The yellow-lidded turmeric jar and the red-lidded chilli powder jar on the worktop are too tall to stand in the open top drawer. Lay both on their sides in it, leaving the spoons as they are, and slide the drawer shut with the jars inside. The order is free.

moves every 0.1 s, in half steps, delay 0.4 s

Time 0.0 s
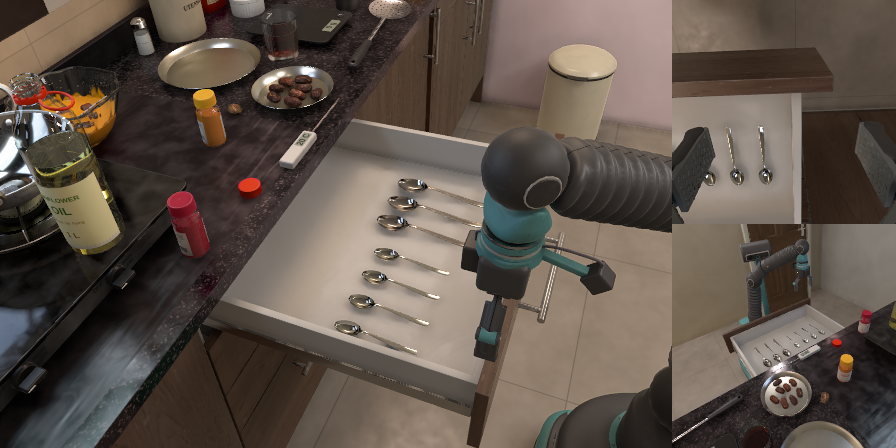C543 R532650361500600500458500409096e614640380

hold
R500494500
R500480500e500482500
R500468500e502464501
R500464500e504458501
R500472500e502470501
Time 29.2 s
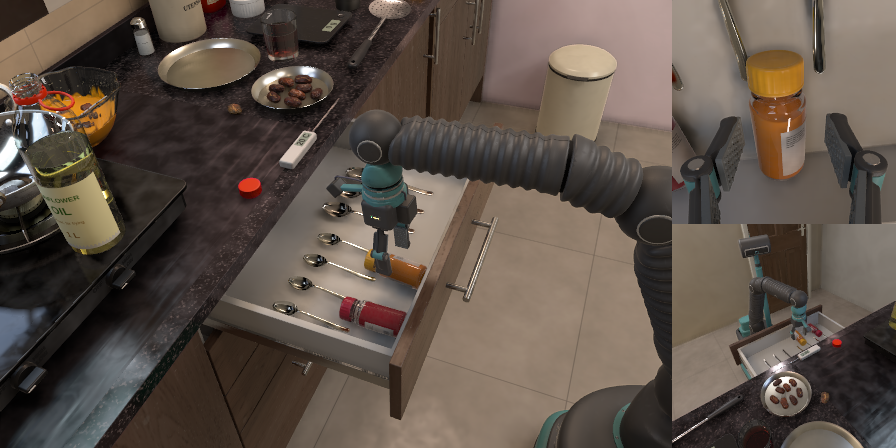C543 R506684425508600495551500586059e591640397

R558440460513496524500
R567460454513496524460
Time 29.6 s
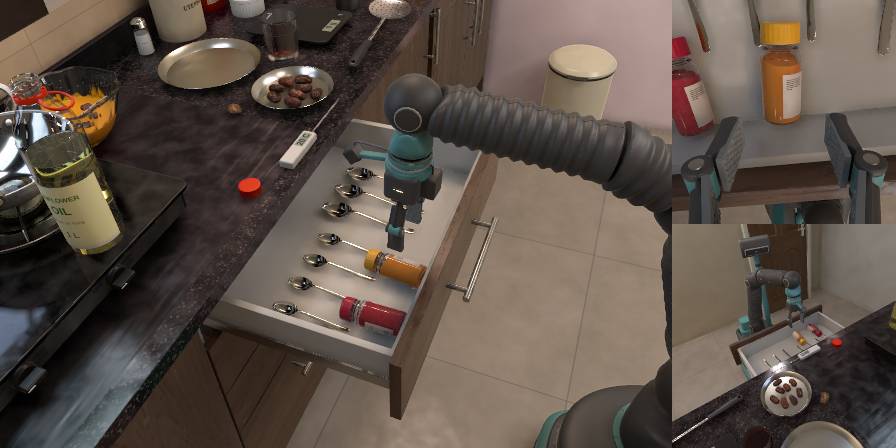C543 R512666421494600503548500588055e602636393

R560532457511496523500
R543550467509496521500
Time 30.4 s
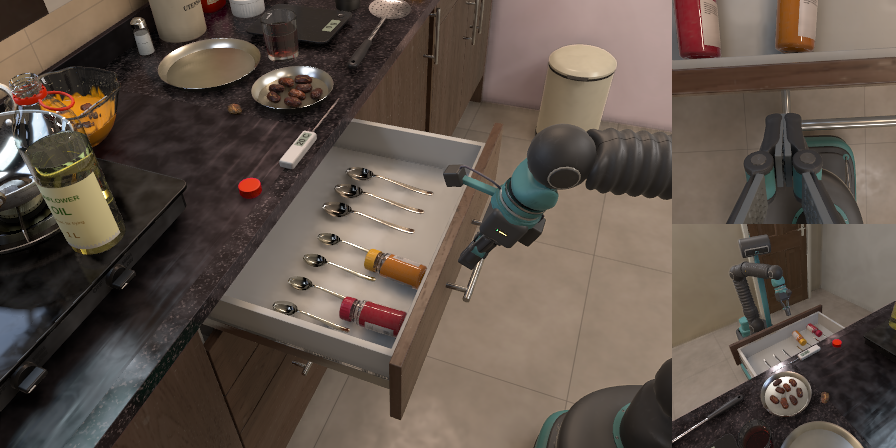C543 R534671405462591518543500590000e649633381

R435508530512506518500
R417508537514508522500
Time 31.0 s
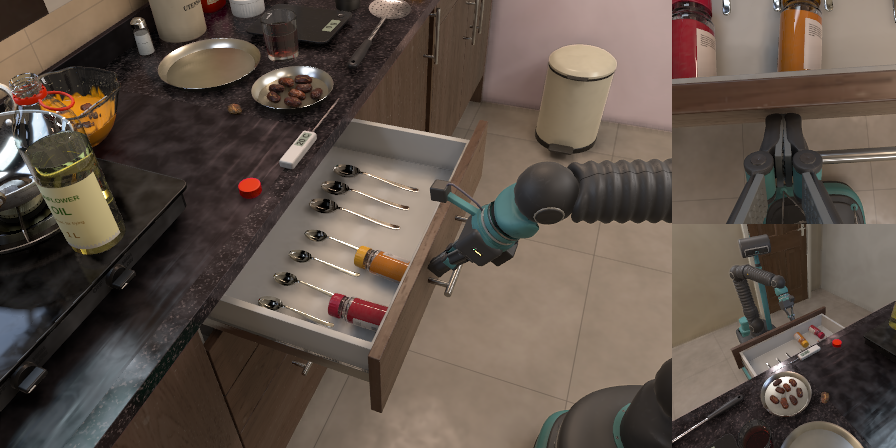C543 R521678411448581527545499589000e648633381

R401502545518514530500
R404502542516512529500
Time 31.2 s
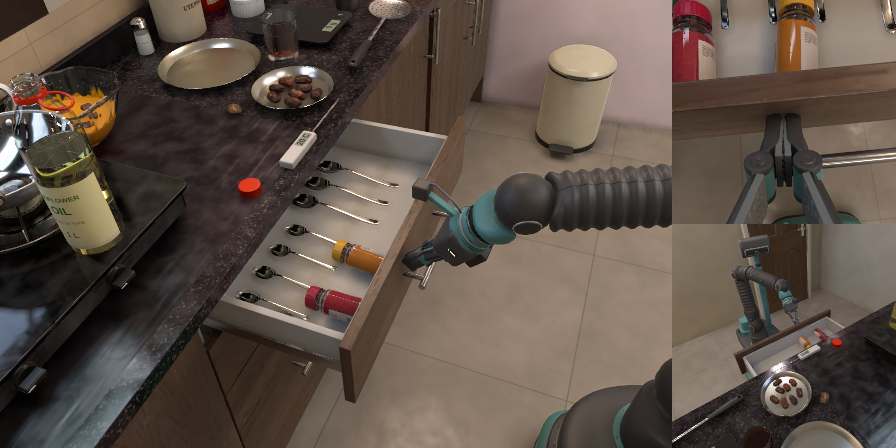C543 R511678415441574534549499587000e642632382

R408502540517510527500
R415502540515506523500
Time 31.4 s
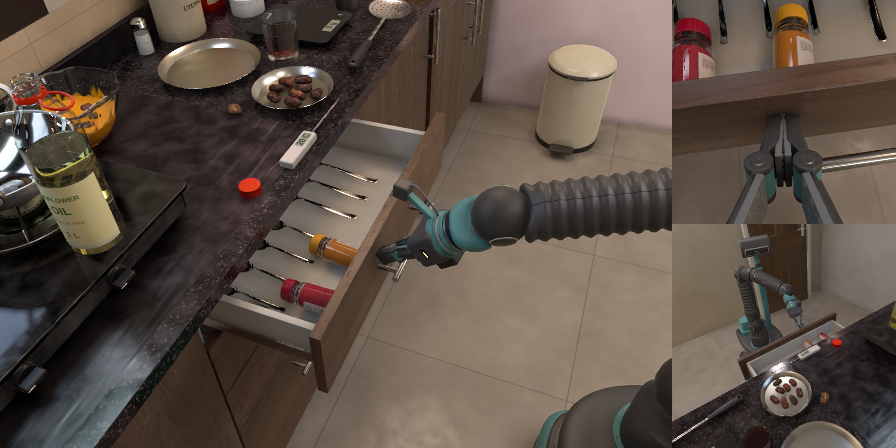C543 R501679420436565540552499585000e635631383

R420502536512504521500
R428498535512502518500
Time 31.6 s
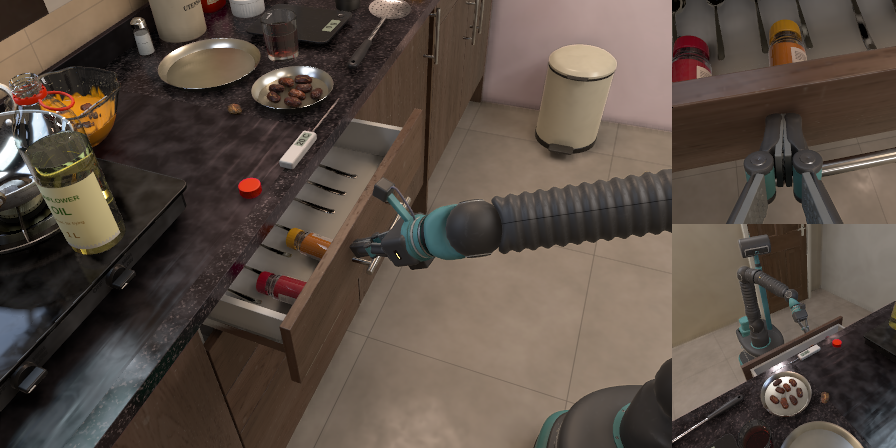C543 R490679425432556547557499582000e627631385

R435498532510502514500
R443498528507502510500
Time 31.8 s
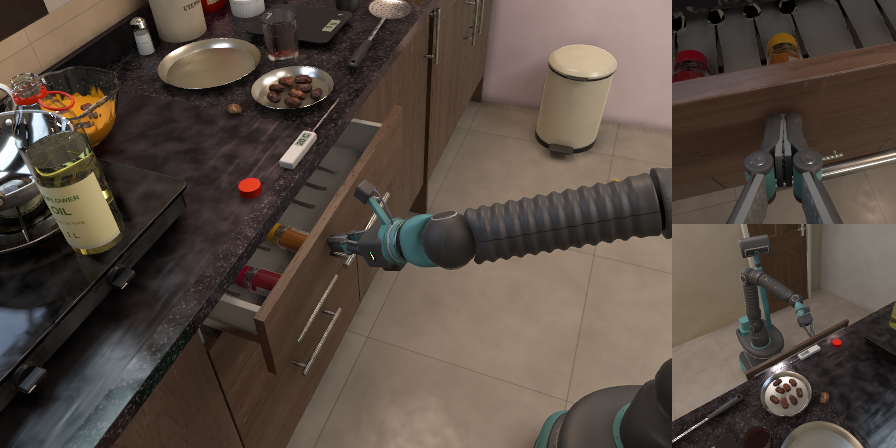C543 R480680429428546552559500581000e618632386

R448500524505500506500
R455500522
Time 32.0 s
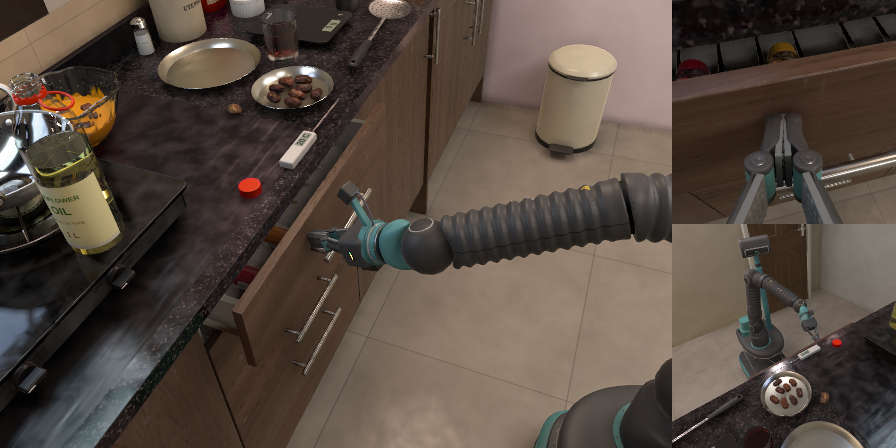C543 R472680432426539555560501580000e610633387

R462500519502500501500
R468498514
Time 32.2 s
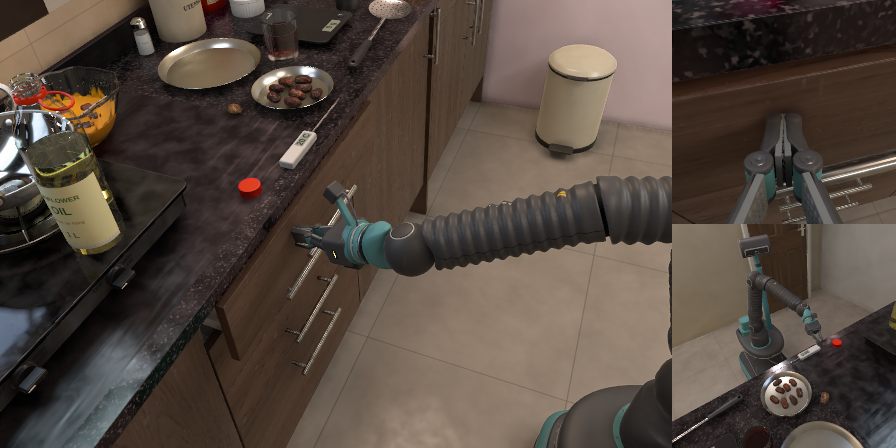C543 R466680436425534556560501580000e603635388

R474498513
R481500509
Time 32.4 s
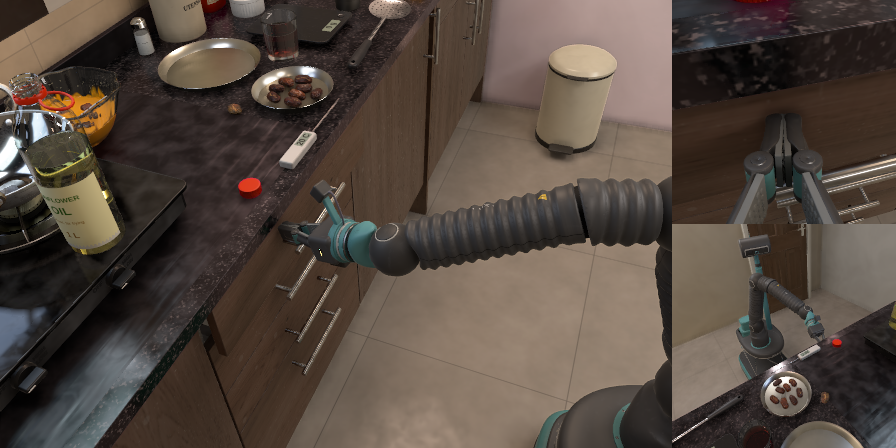C543 R460680438424532557560501580000e598637389

R488500506
R492500504
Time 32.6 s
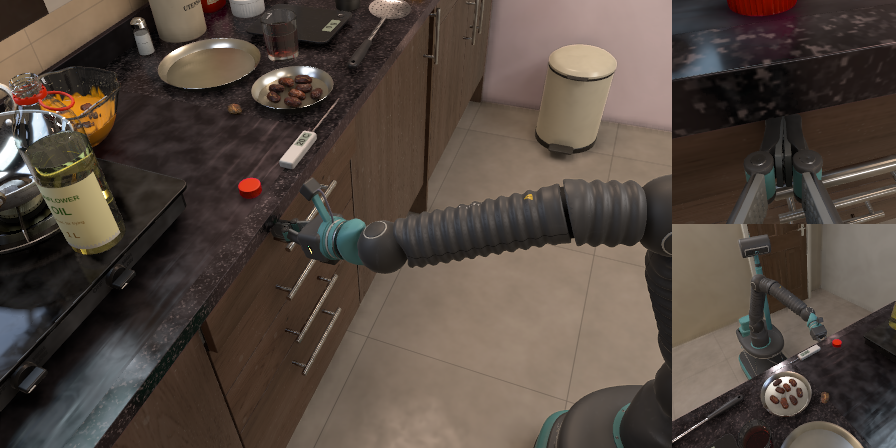C543 R456680440424532557560500580000e594638390

R495498504
hold
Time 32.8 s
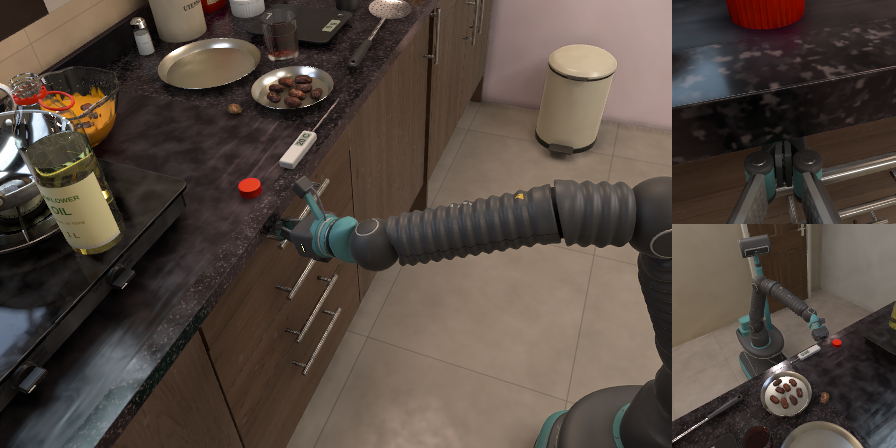C543 R454680441424532557560500580000e591639391

hold
R501498498
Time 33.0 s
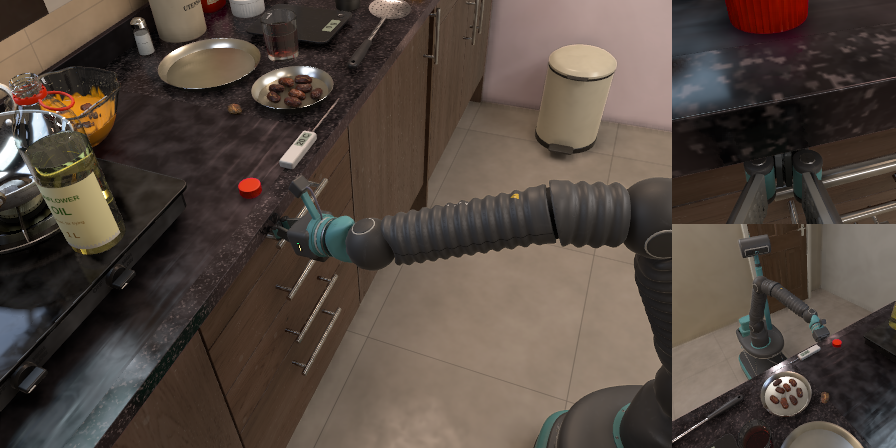C543 R453680441424532557560500580000e589640392

R512498494500500500540
R532498486500500500540
R553498477500500500540
R570496467499500502540
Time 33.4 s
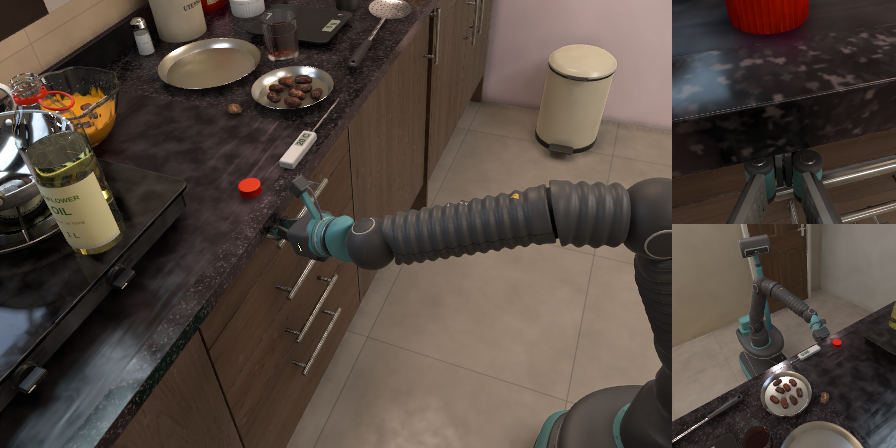C543 R453680442424532557560500580000e589640392

R580494464500500500540
R576494466500500500540
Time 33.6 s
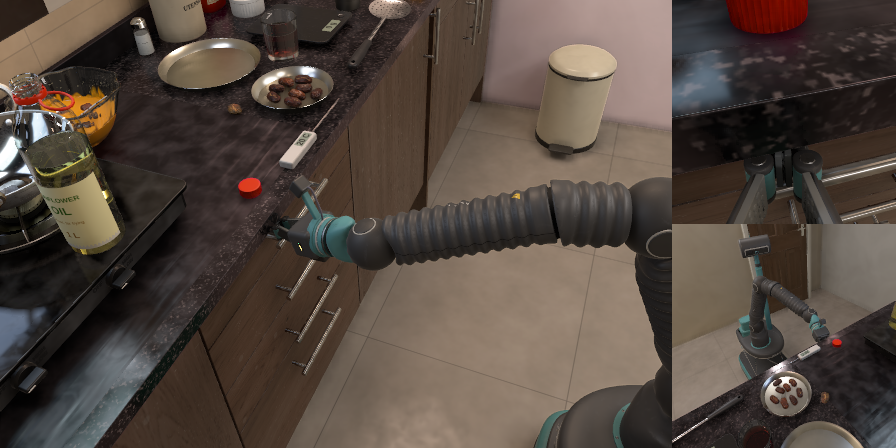C543 R454680441424532557560500580000e590639391

R565496470500500500540
R547498479500500500539
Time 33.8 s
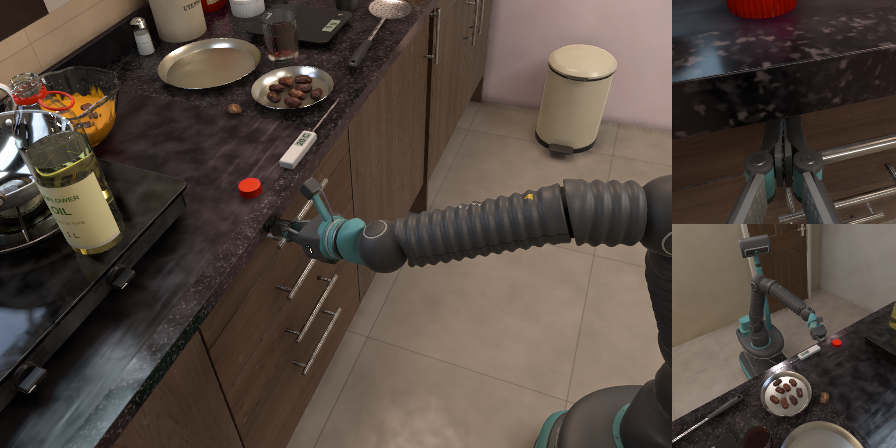C543 R459680439424532557560500580002e595637390

R528500488
R511502495
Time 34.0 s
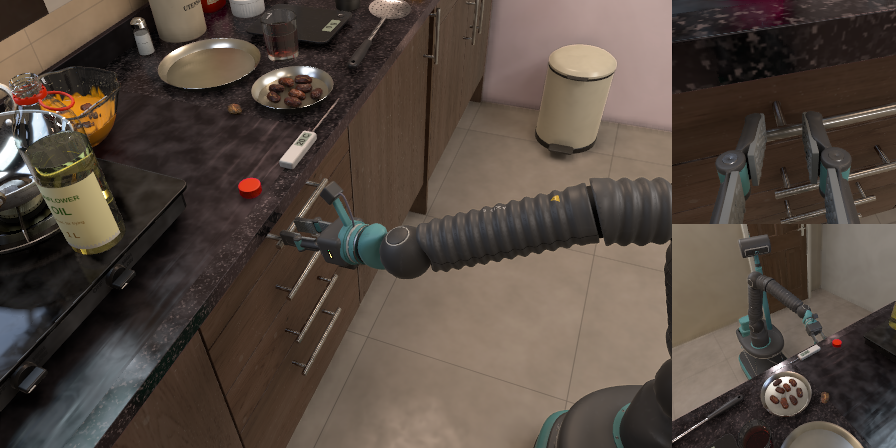C543 R467679435424531557560501580037e604635388

hold
hold
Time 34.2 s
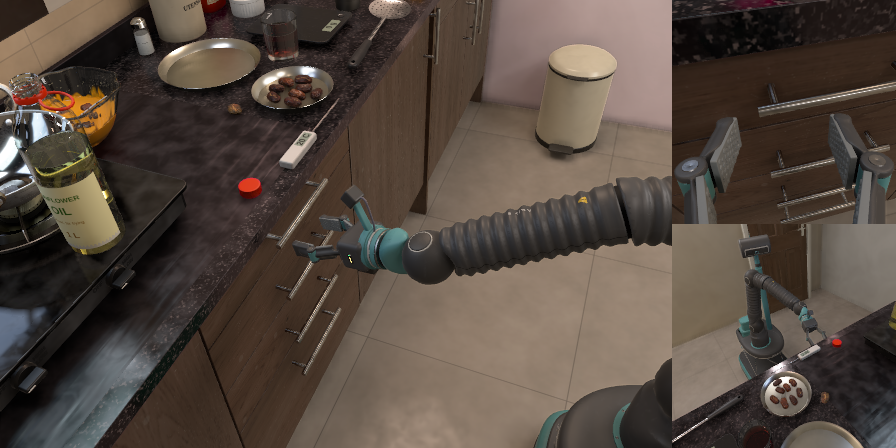C543 R474679431424531557560501580072e611633387

hold
hold
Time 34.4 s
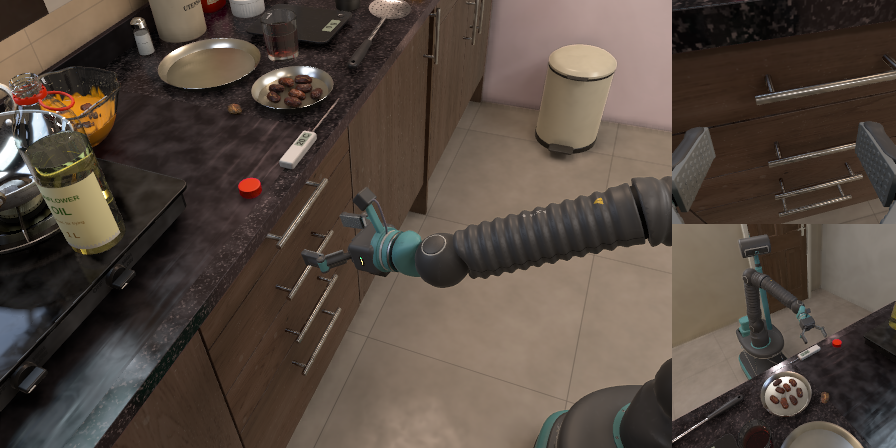C543 R478679430424531557560501580096e614633386

hold
hold
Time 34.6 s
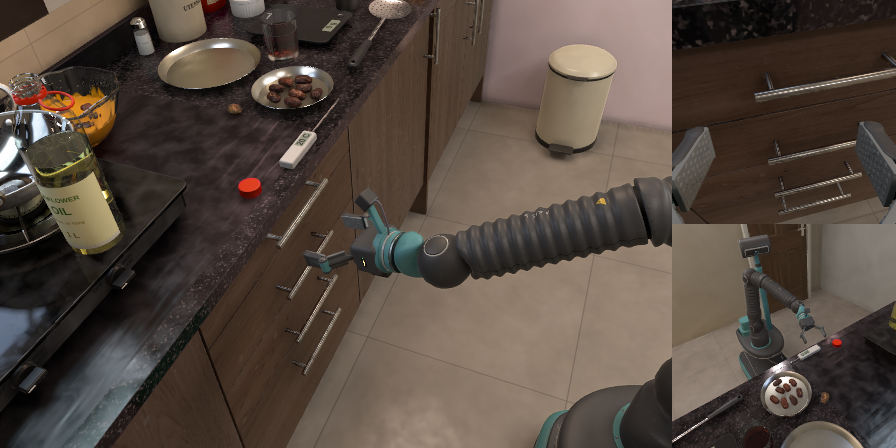C543 R478679430424531557560501580096e614633386

hold
hold
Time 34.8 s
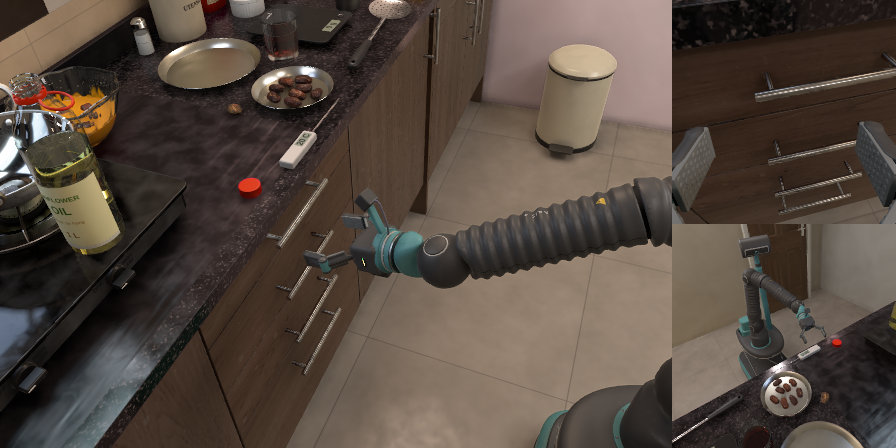C543 R478679430424531557560501580096e614633386

hold
hold
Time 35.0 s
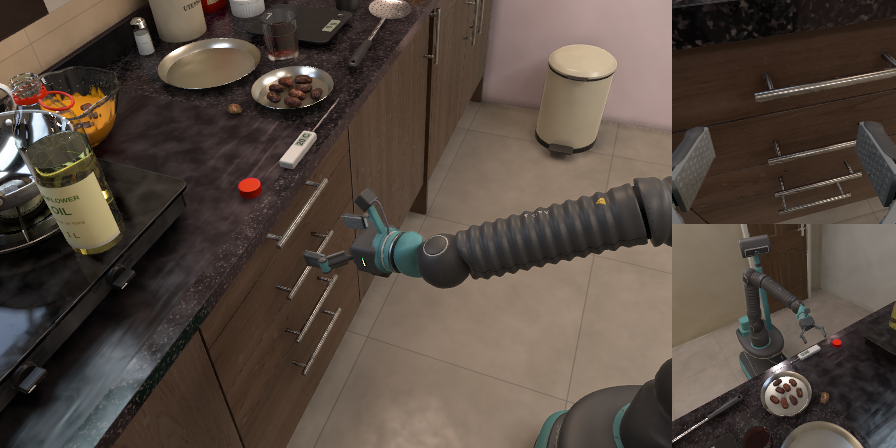C543 R478679430424531557560501580096e614633386

hold
hold
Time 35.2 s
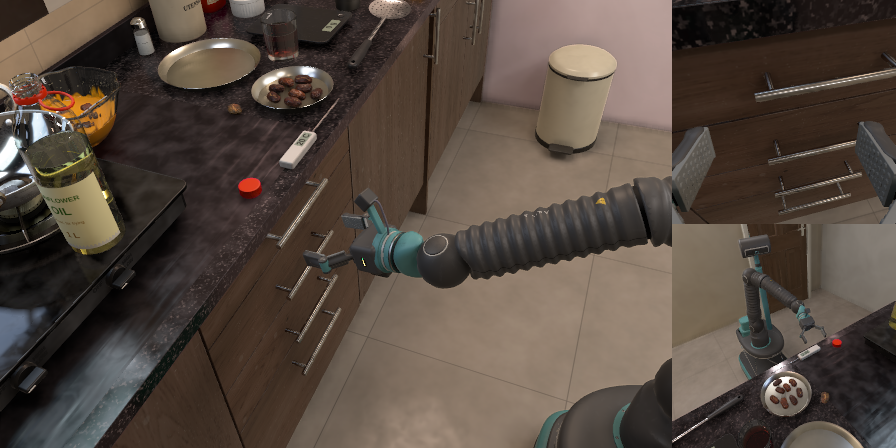C543 R478679430424531557560501580096e614633386

hold
hold
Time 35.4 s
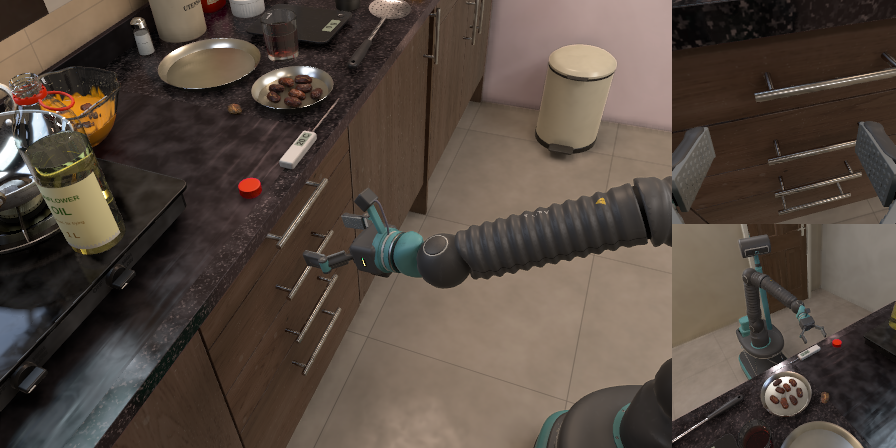C543 R478679430424531557560501580096e614633386

done
